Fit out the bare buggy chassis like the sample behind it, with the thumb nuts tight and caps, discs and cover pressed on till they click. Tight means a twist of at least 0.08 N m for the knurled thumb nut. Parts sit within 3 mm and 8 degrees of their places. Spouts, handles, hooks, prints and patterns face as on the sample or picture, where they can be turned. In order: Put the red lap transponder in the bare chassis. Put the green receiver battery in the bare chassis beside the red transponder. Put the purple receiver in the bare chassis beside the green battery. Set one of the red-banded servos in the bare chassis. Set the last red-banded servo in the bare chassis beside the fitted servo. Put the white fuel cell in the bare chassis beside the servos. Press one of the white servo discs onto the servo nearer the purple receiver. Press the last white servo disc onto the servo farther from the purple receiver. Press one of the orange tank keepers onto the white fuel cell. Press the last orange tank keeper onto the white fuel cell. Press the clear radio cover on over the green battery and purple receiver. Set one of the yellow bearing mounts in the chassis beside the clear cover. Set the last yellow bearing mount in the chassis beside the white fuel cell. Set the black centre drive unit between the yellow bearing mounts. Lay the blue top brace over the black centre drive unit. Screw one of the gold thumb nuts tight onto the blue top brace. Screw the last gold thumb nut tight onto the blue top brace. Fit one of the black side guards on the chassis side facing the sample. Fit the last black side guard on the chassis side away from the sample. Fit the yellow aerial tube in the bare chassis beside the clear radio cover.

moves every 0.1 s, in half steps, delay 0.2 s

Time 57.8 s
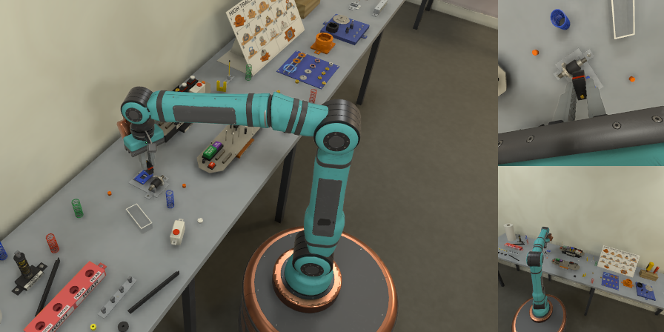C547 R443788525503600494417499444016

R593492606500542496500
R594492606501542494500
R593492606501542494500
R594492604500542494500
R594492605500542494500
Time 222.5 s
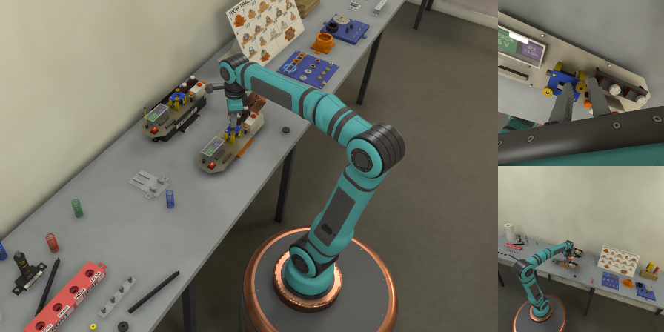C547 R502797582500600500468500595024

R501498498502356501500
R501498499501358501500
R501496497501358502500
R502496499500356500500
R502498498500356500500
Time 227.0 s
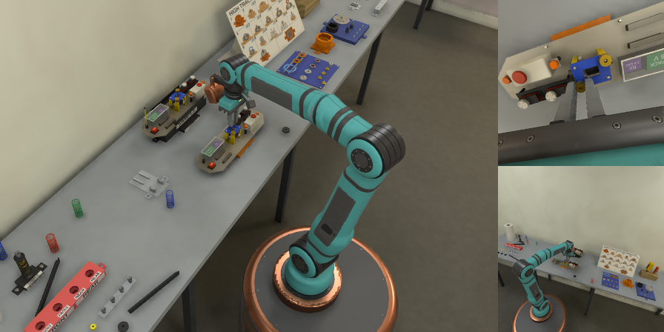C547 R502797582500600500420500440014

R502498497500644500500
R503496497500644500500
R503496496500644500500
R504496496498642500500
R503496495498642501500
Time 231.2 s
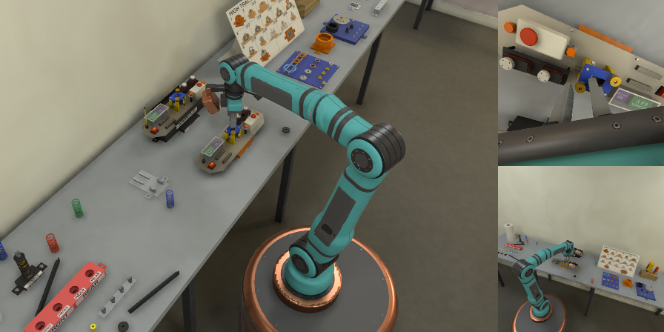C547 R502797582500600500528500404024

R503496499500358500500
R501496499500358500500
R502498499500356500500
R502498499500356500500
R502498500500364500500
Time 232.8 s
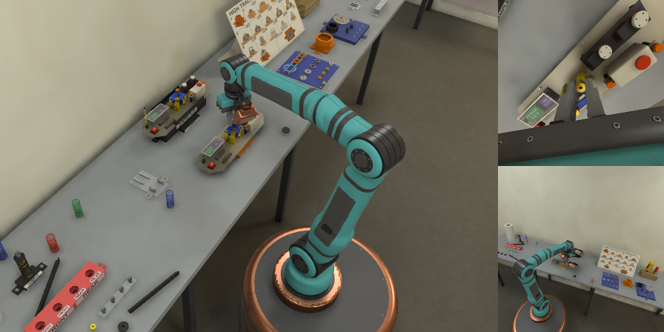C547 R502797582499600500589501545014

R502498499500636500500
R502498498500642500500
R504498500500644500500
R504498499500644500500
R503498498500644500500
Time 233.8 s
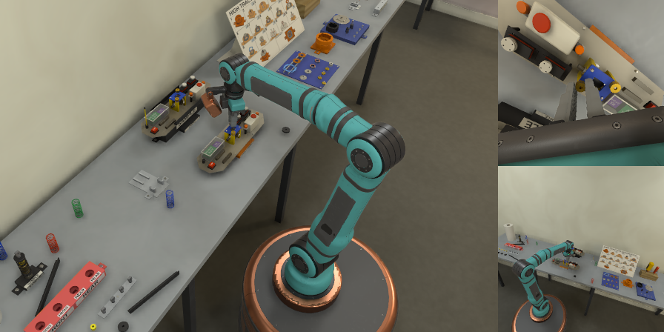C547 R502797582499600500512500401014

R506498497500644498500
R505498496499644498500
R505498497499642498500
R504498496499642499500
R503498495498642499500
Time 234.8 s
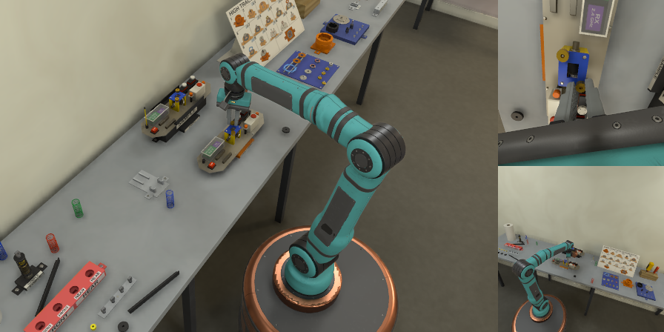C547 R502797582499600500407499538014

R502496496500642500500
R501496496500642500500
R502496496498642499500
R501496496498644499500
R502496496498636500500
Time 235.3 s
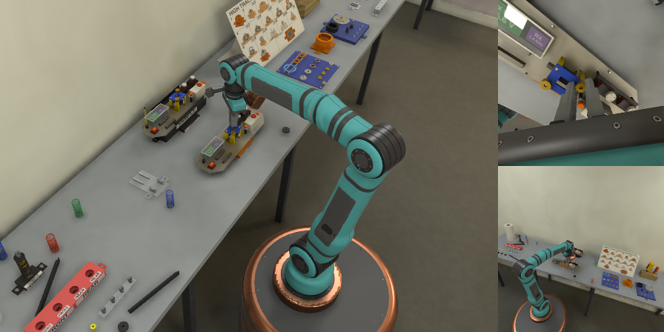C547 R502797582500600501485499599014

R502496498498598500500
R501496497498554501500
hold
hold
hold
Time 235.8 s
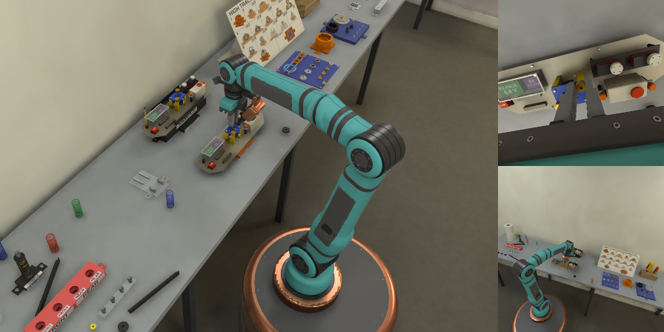C547 R502797582500600500555500584014

hold
R501496497500454500510
R501496497501408502500
R501496497501372502500
R502498499500360500500
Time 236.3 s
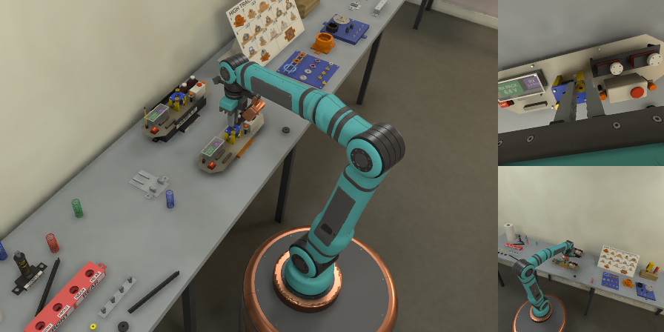C547 R502797582500600500538500593024

R502498500500358500500
R502498498500356500500
R502498498500356500500
R503498499502356501500
R501498498502358501500
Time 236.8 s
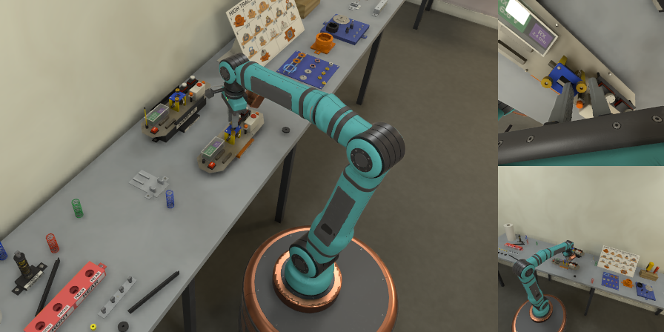C547 R502796582500600499441500581024

R501498499501358501500
R502498499500356500500
R502498499500356500500
R502498498500356500500
R502498498500358502500
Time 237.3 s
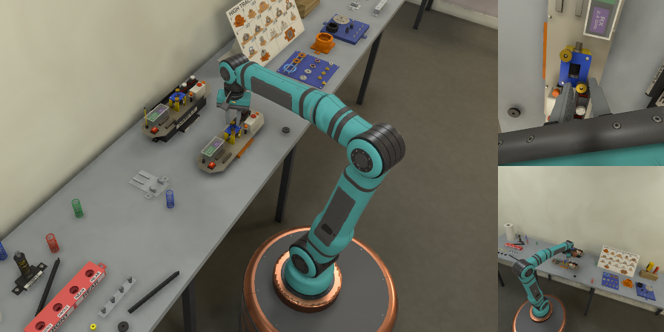C547 R502797582500600500400500490024

R503498499499358502500
R503498499500356500500
R501498498500356500500
R502498499500356500500
R502498499501358502500
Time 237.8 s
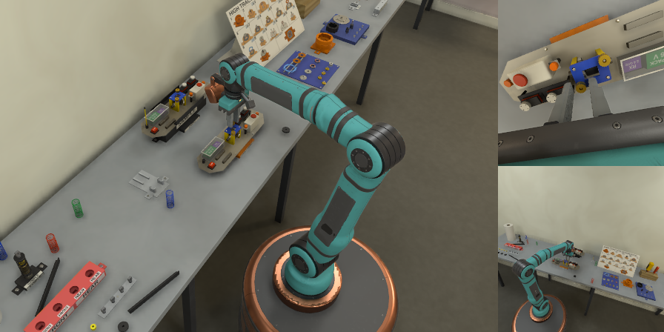C547 R502797582500600500458500409024

R502498500500356502500
R502498498500356500500
R502498498500356500500
R501498498500358500500
R501498498500358500500
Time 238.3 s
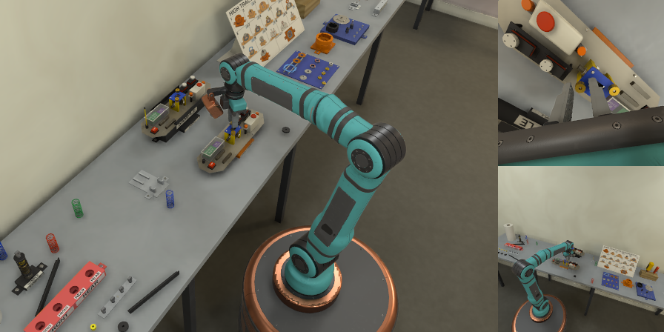C547 R502797582500600500557500418024

R501498499500356500500
R502498499500356500500
R502498499500356500500
R502498500500364500500
R502498498500402500500
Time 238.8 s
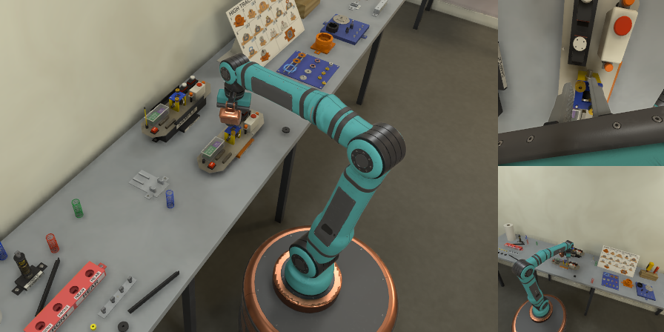C547 R502797582499600500600501506024

hold
hold
R501496498500496500486
hold
hold
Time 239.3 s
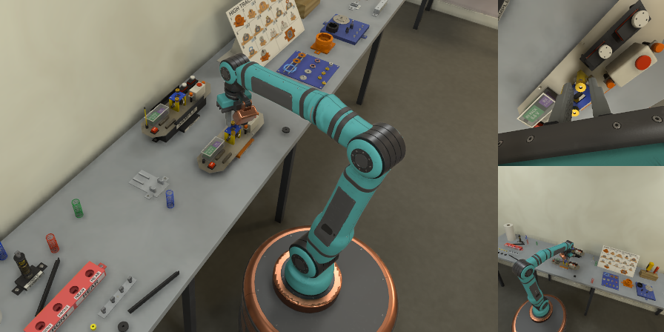C547 R502797582499600500588501548014

hold
R501498498500508500495
R501498498500546500500
R503498499500590500500
R503498499500624500500
R502498501500638500500
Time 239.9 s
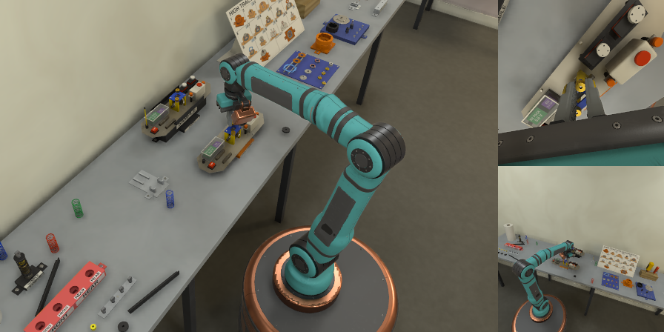C547 R502797582500600500598501519014

R502496500500642500500
R502496500500642500500
R504496499500642500500
R504496500500644500500
R504496499500644500500
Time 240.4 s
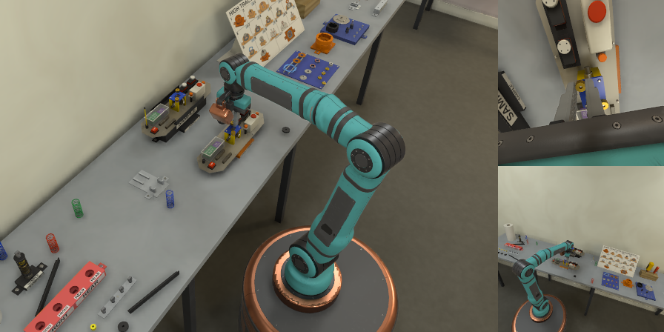C547 R502797582499600500567500426014

R504496498498644499500
R505496498498644499500
R505496497498644498500
R506496498500644498500
R505496497500642498500
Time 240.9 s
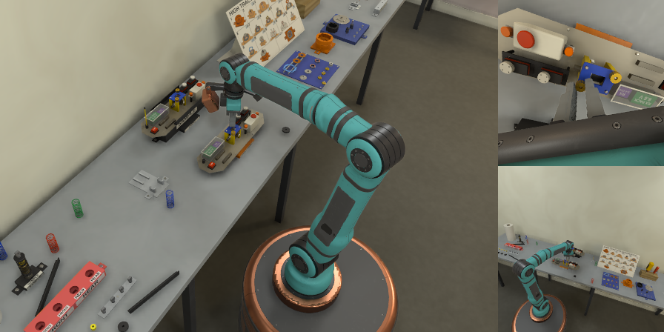C547 R502797582499600500480499402014

R505496496499642498500
R505496497499642498500
R504496496499644499500
R503496495498644499500
R504496495498644499500
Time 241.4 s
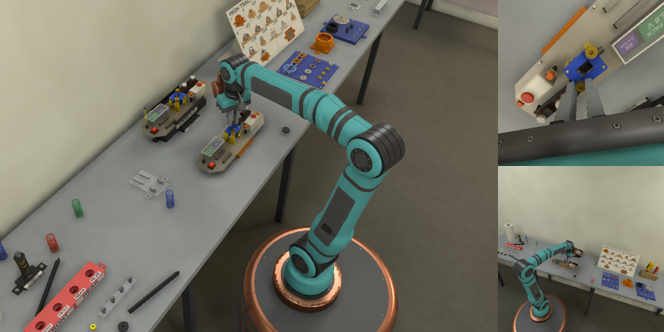C547 R502797582499600500406499466014

R503496494498644500500
R504496494498644498500
R503496495499644498500
R502496495499644498500
R502496496499642498500
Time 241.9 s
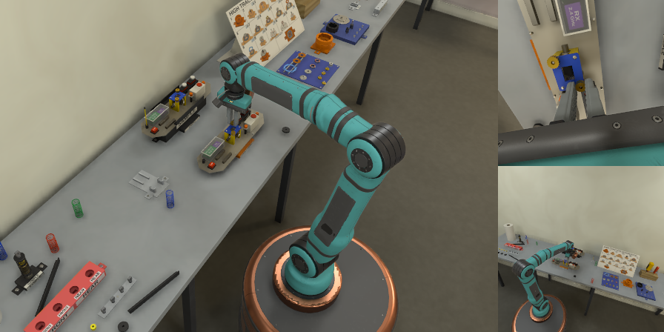C547 R502797582499600500423499564014

R501496496499642502500
R500496496499642502500
R501496496499644502500
R500496496498636500500
R500496498498598500500
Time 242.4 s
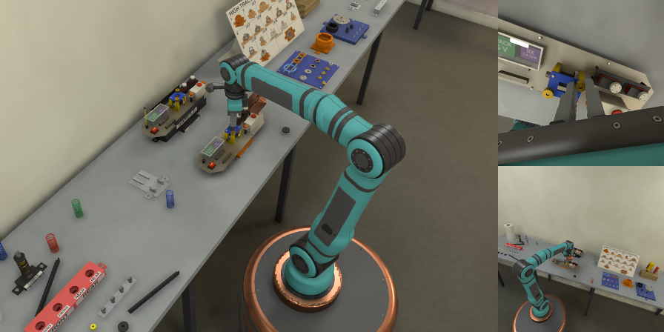C547 R503797582500600500516500599014

R501496497498554501500
hold
hold
hold
hold
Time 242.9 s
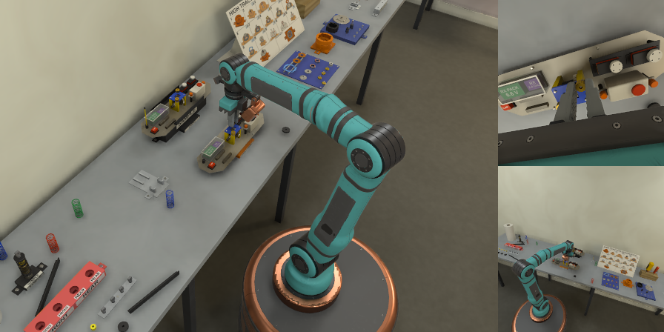C547 R502797582500600500556500583014

R501496497500454500510
R501496497500408500500
R501496497501374502500
R502498499501364502500
R502498500500360502500
R502498500500358500500
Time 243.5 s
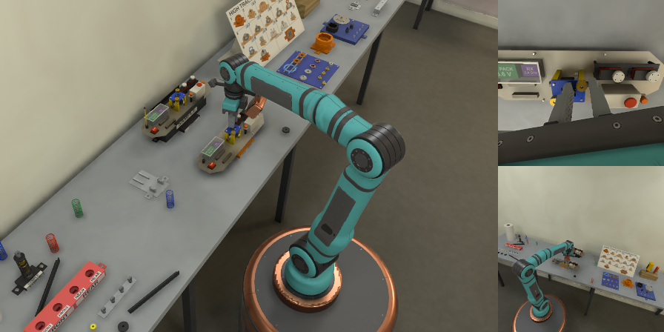C547 R502797582500600500510500600024

R500498498500358500500
R501498498502358501500
R501498498502360501500
R501498499501360501500
R502498499500358500500
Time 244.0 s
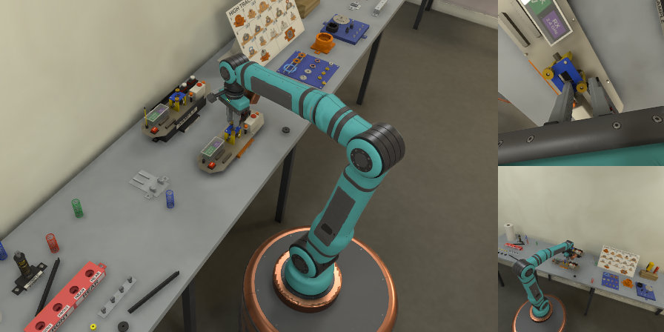C547 R502797582500600500420500560024

R502498499500358500500
R502498500500358500500
R502498498500360502500
R502498499501360502500
R503498499502360501500
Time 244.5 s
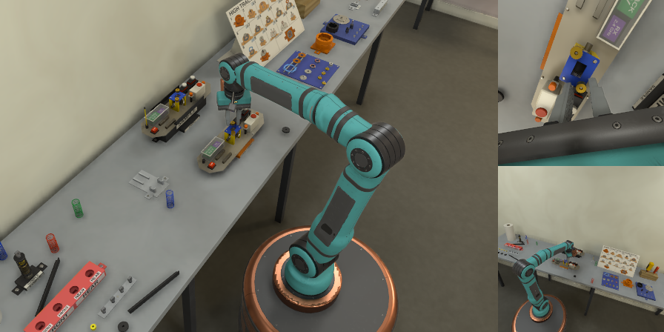C547 R502797582500600500411500454024

R501498498502358501500
R502498499500358500500
R502498499500358500500
R502498499500358500500
R502498498500358500500
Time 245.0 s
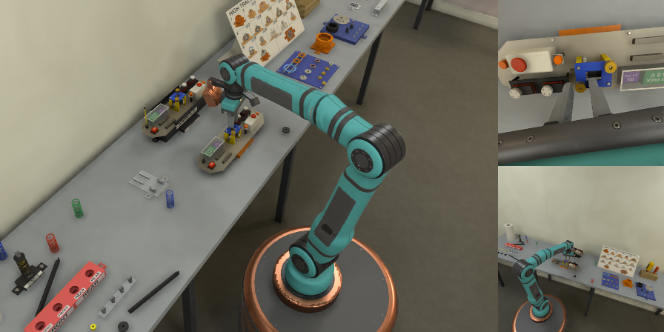C547 R502797582500600500492500400024

R502498498500360500500
R503498499500360500500
R503496499500366500500
R501496499500404500500
R502498499500448500500
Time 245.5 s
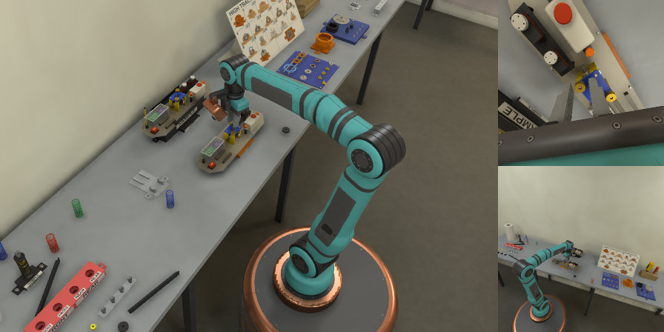C547 R502797582500600500574500433024

hold
R502498499500494500486
hold
R501498497500500500500
hold
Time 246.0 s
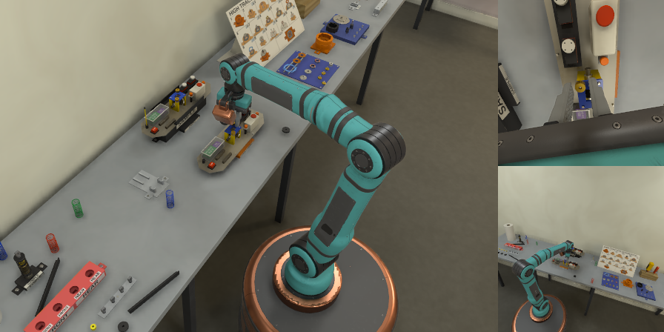C547 R502797582499600500592501461015

R503498497500508500500
R504498498500544500495
R504498498500586500500
R504498498499618498500
R503498498499632498500
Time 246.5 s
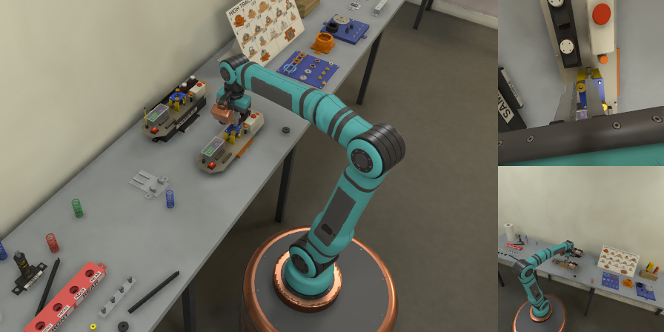C547 R502797582499600500582501443014

R503498497500636500500
R502498497500638500500
R503498497500638500500
R503498497500640500500
R502498496500640500500
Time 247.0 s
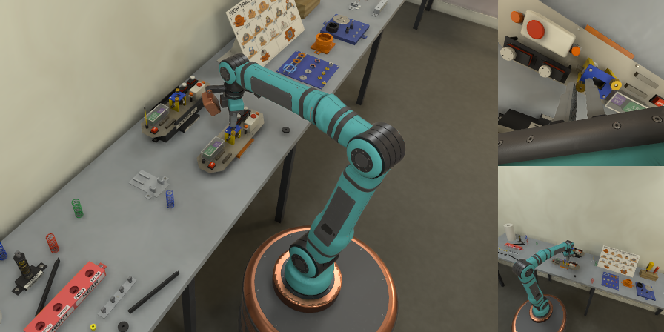C547 R502797582500600500502500400014

R502498498500640500500
R501498497500638500500
R502498499500638500500
R501498499500638500500
R501498498500636500500
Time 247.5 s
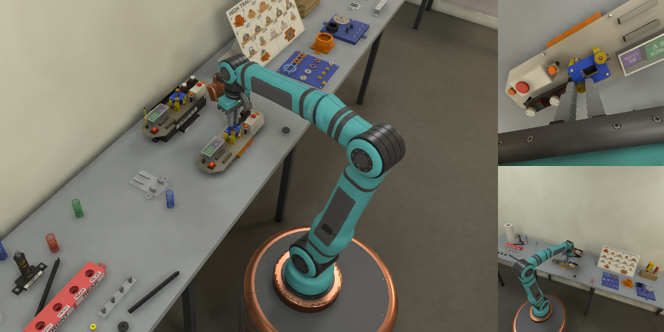C547 R502797582500600500412500453015

R503498499500638500500
R502498498500638498500
R502498500500638498500
R504498499500638498500
R504498498500636500500
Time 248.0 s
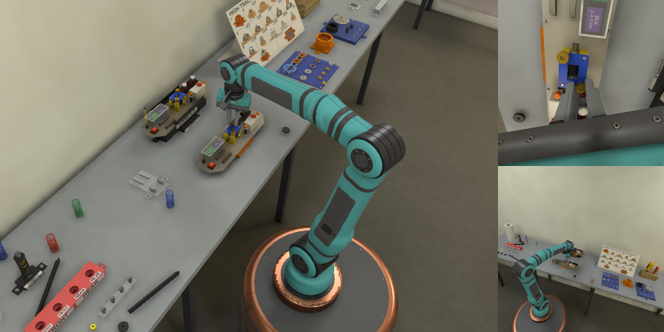C547 R502797582499600500408500539015

R503498498500636500500
R503498497499636499500
R504498498498636499500
R503498497498638499500
R503498496498630500500
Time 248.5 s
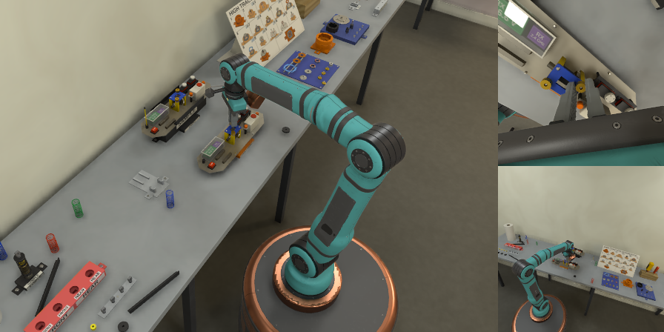C547 R502797582499600500480500598015

R502498496500594500500
R502496498500552500500
hold
hold
hold
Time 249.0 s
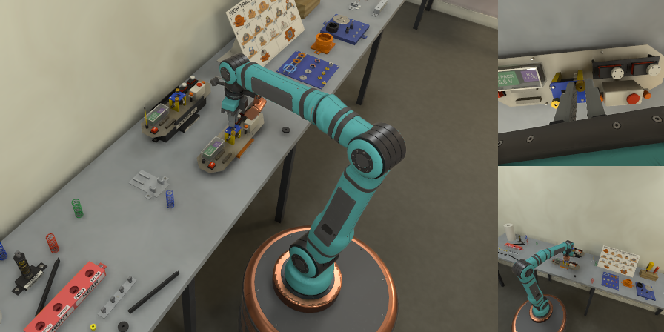C547 R502797582500600500540500592014

hold
hold
hold
R501496497
hold
hold
R500496496500500500510
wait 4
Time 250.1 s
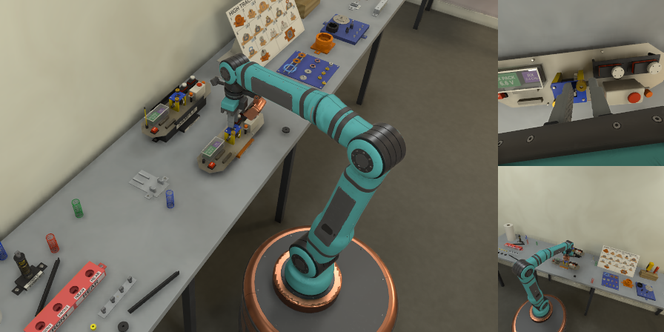C547 R502796581500600500541500591024

hold
hold
hold
R503498501
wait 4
R500482496
R497468488500498500500
R490464463500492500500
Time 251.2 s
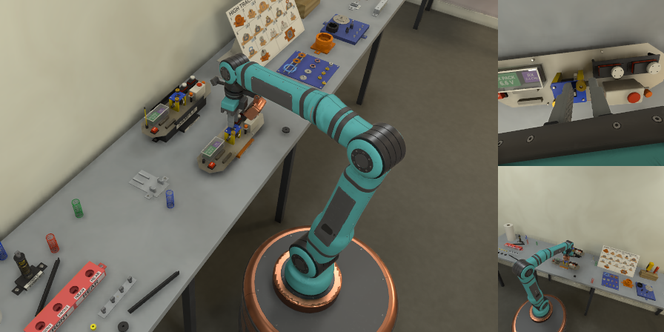C547 R502796582500600500541500591024

R482472434500486500492
R474486403500478500500
R466494382500474500500
R462500373500470500500
R460502368498470501500
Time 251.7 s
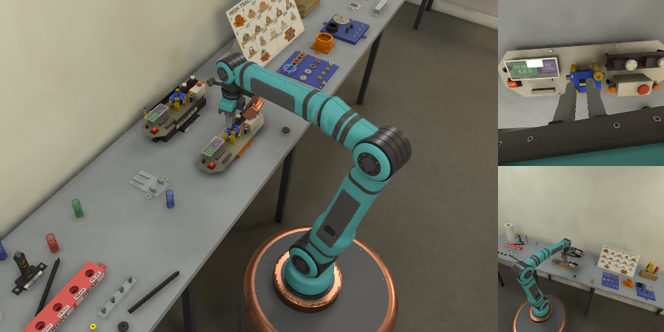C547 R498791568500600500531500595016

R460504368498470501500
R460502368498470500500
R461502367498470502500
R461502368498470502500
R461504367498470502500
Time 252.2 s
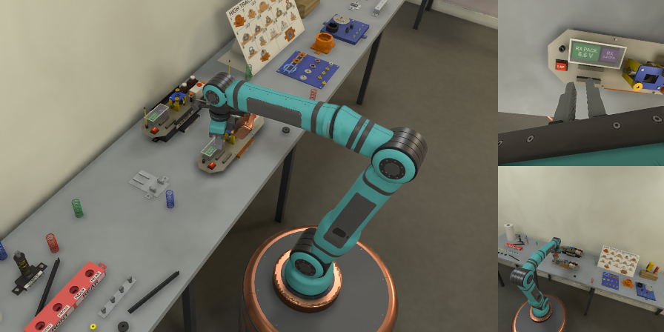C547 R490792543500600501512499599016

R461502368498470500500
R461502366498470500500
R460502367498470500500
R460502367498468502500
R459504368498468502500
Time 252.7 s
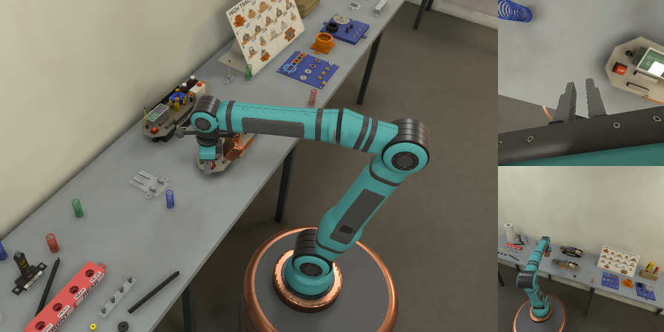C547 R481793513500600501488499599016

R459504368498466500500
R459504367498466500500
R458502367498466499500
R460502368497466501500
R460504368497468501500
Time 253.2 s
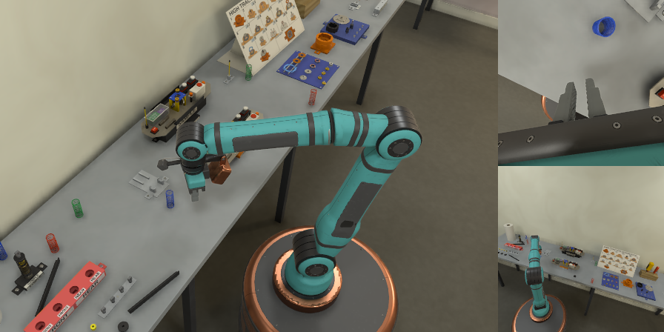C547 R473794489500600501468499595016

R459504367497470501500
R458502366498472499500
R458504366498472499500
R460502367499474502500
R460504367499474502500
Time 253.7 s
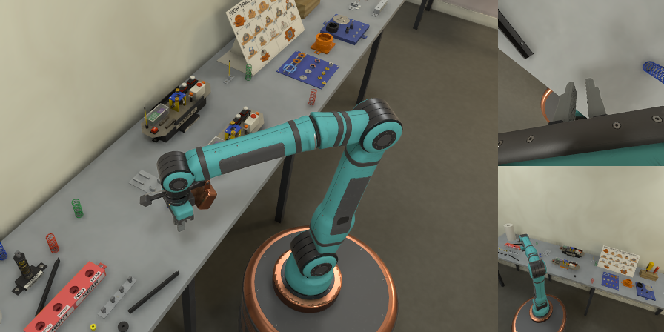C547 R464794462500600501448500585016

R461504368497474500500
R460510370498474499500
R465528388498476499500
R473550410499480502500
R483560442499486501500
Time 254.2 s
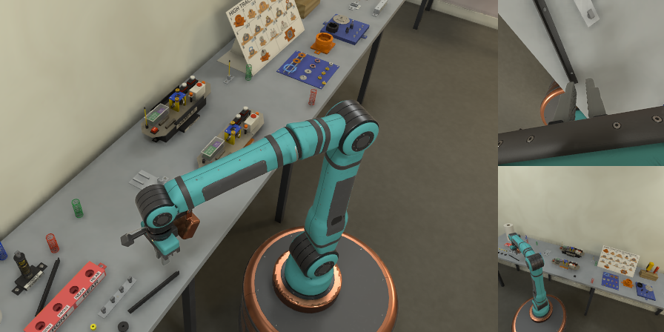C547 R455797432500600501431500573016

R492558469
R497538489
hold
hold
hold
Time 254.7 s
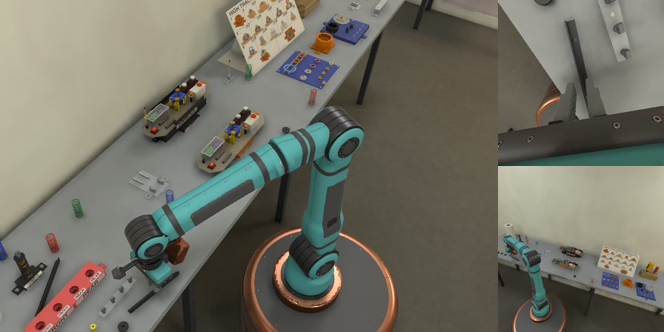C547 R453807424500600501427500568016

hold
hold
hold
R501496504
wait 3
R504512502
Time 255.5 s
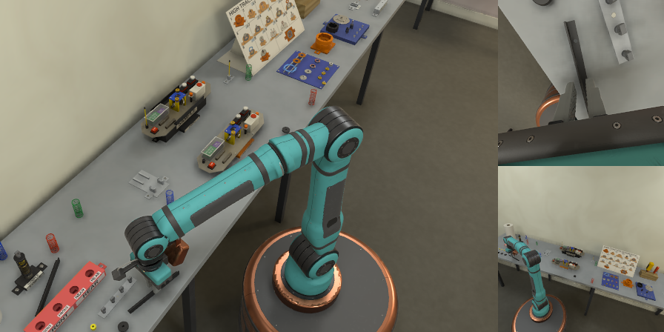C547 R453807425500600500427500568016

R506524500
R506532500500502500500
R504530502
R503520503
hold
hold
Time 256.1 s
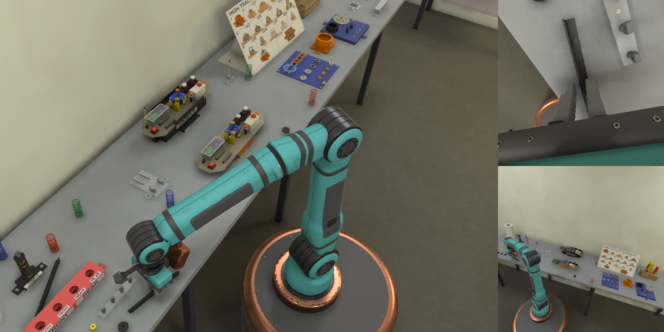C547 R453813425500600500428500569016

R501498501500500500484
hold
hold
hold
hold
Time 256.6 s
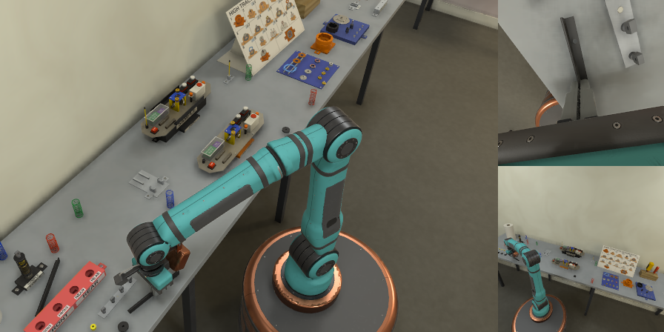C547 R453813425500600500428500569001

hold
R504476502500498500504
R506454506500496500500
R508420520499488501500
R510400540499478501500
R516396566500460500500
R522406591500446500500
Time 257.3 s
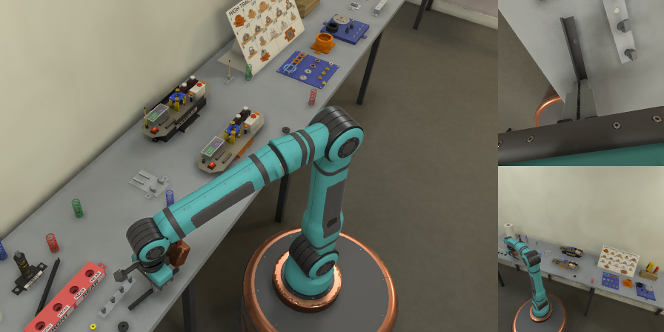C547 R454803427500600500424500565001

R528426611500432500500
R532446626500424500500
R534466633500420500500
R534478636502418499500
R534488640502416500500
